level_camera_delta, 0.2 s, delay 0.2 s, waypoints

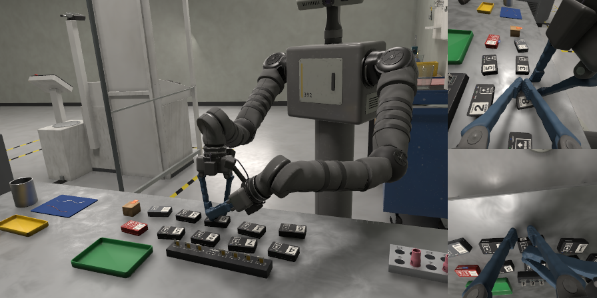R -56 459 908, -5 99 -15, 95 0 -32, 24. L -63 442 863, -69 56 46, 56 1 83, 0. Camera 475, -2 29 96, 100 7 0

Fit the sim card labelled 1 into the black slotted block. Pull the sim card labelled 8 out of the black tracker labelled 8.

R499501498500499499486 L502513501500500499501
